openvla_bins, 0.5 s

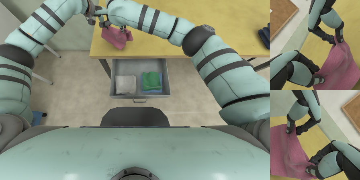R -65 -334 499, 4 19 98, -3 -98 19, 0, tips 14 29 104, 19 41 105, 3 42 106. L -155 -364 511, 5 19 98, -65 75 -12, 3, tips 14 -29 106, 19 -46 107, 3 -44 105. Base. Head 0 63. Camera 1322, 0 -32 -95

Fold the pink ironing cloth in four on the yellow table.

130 129 124 128 128 126 0 128 128 128 128 128 128 128 128 128 129 130 124 128 126 125 0 128 128 128 128 129 128 128 128 128 128 128 128 128 128
